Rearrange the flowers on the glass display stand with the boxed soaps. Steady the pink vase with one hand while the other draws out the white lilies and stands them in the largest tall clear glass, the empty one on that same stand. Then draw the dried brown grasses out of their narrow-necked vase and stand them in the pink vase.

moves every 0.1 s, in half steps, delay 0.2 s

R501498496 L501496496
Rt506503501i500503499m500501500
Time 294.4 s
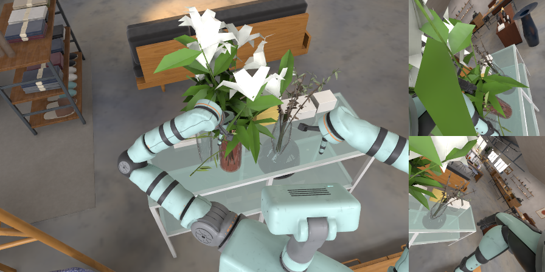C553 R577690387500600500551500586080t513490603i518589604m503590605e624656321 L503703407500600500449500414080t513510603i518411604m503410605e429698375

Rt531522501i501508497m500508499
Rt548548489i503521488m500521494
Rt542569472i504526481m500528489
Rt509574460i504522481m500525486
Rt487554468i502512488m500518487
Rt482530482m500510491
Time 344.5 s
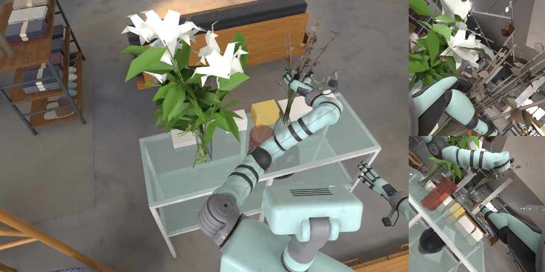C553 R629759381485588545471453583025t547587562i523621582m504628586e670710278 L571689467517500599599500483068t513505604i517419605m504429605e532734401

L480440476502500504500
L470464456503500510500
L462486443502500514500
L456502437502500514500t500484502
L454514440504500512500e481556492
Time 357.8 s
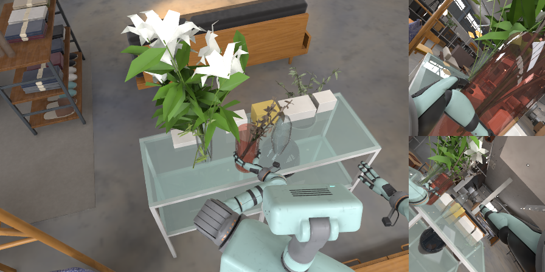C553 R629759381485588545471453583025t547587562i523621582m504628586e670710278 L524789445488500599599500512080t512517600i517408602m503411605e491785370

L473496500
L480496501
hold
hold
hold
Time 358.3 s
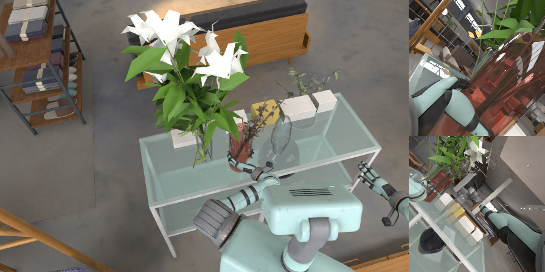C553 R629759381485588545471453583025t547587562i523621582m504628586e670710278 L519789446487500599599500513080t512517600i517408602m503411605e486785369

L493498500
L487498501
L486496500
L486496500
L490498500t499493502i500514504m500514502
hold
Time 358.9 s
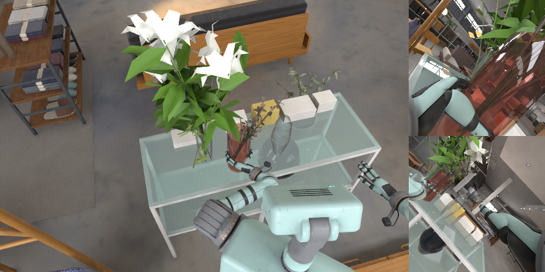C553 R629759381485588545471453583025t547587562i523621582m504628586e670710278 L516789446487500599599500513080t512517600i517408602m503411605e484785369

hold
Lt498493503i500510503m500510501
Lt499498501i500503501m500503500
Lt501500500i500499500m500499500
Lt500500499i500499499m500499499
L498496499t500501499i500499499m500498499
Lt500501499i500499499m500498498
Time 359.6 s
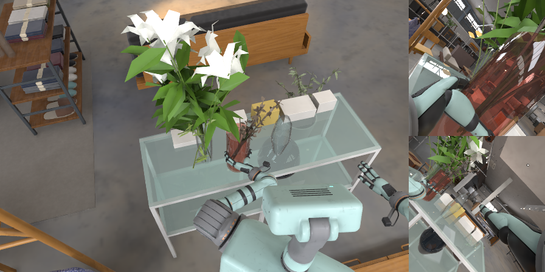C553 R629759381485588545471453583025t547587562i523621582m504628586e670710278 L516790446487500599599500513080t512519599i518406601m504410606e483785369

Lt502505497i500494496m500493495
Lt499510492i500486490m500486491
Lt500511488i500486490m500484489
Li500491494m500488491
Lt503507492i500497498
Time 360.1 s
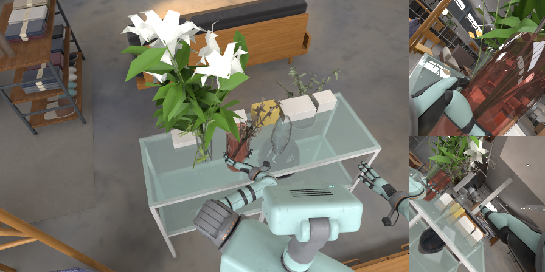C553 R629759381485588545471453583025t547587562i523621582m504628586e670710278 L516789446487500599599500513080t513524595i518396594m504399598e483785369

Lt504503495
hold
Lt503502497
Lt504502497
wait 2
L501498488t501502497
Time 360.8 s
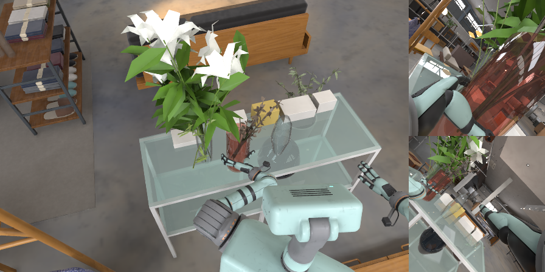C553 R629759381485588545471453583025t547587562i523621582m504628586e670710278 L516789446487501599599500513080t514531588i518391590m503390591e483785369

L504498473
L507496459t499501500
L509496450t499500501
L511498439e507518456
L510498431t499499501
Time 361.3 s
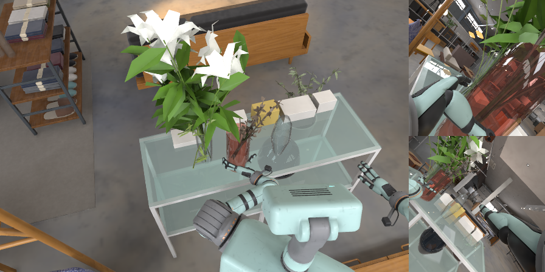C553 R629759381485588545471453583025t547587562i523621582m504628586e670710278 L518789438488501599599500512080t514531589i518391590m503390591e484788362

L508498433
L507498439
L505498452
L501496467
L500498483
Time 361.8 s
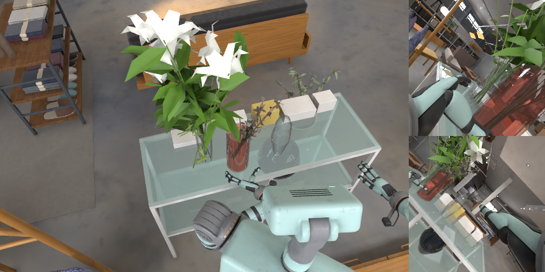C553 R629759381485588545471453583025t547587562i523621582m504628586e670710278 L520789421488501599599500512080t513530590i518391590m503390591e486792347

hold
hold
hold
hold
hold
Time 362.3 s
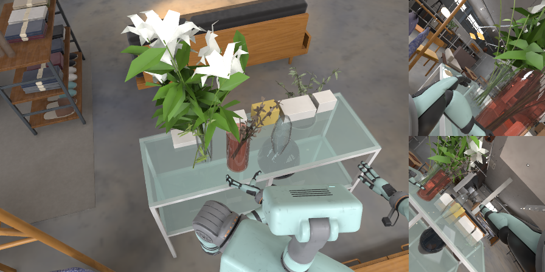C553 R629759381485588545471453583025t547587562i523621582m504628586e670710278 L520789419487501599599500513080t513530590i518391590m503390591e486793345

hold
hold
hold
hold
hold
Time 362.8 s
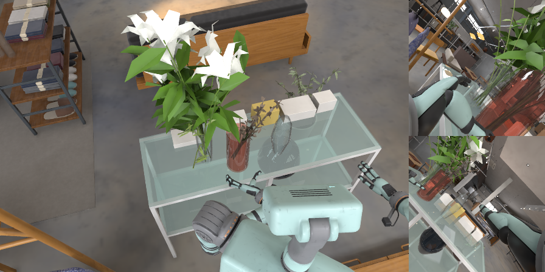C553 R629759381485588545471453583025t547587562i523621582m504628586e670710278 L520789419487501599599500513080t513530590i518391590m503390591e486793345

done
